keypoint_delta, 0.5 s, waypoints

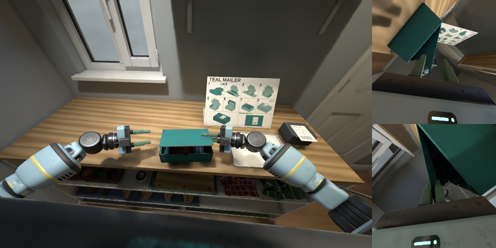R 85 437 383, -93 20 32, 2 87 -49, 8. L -175 432 376, 90 24 36, 3 -87 50, 40. Base. Head 5 43. Camera 564, 0 68 73, 100 0 0

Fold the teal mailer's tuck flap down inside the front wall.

R501502500500504498499496502 L532394478476624443460551487 B500500500
